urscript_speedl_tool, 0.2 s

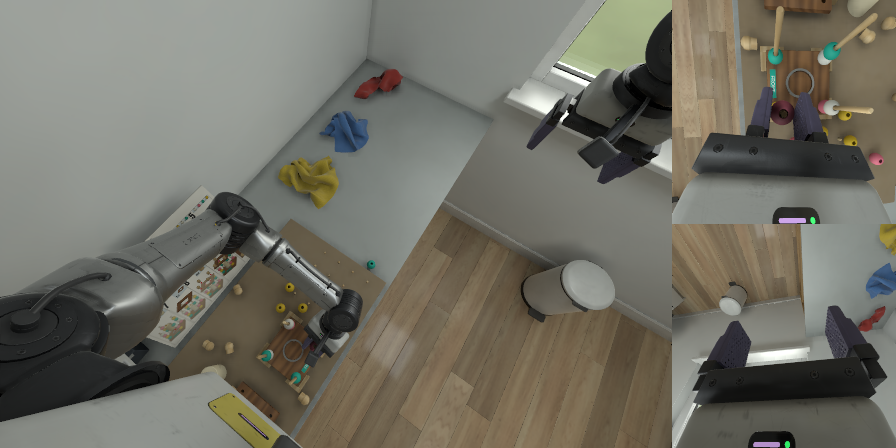R 345 342 253, 0 100 0, -83 0 56, 94. L -59 815 -17, -47 74 -48, -71 0 70, 28. Base. Camera 1790, 0 92 38, 100 0 0

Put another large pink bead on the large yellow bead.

speedl(in_tool([0.000, 0.000, 0.000, 0.00, 0.00, 0.00]), a=5) # right
rq_move(0) # right
speedl(in_tool([-0.090, 0.002, 0.102, 0.00, 0.00, 0.00]), a=5) # left
rq_move(200) # left
set_base([0.000, 0.000, 0.00])
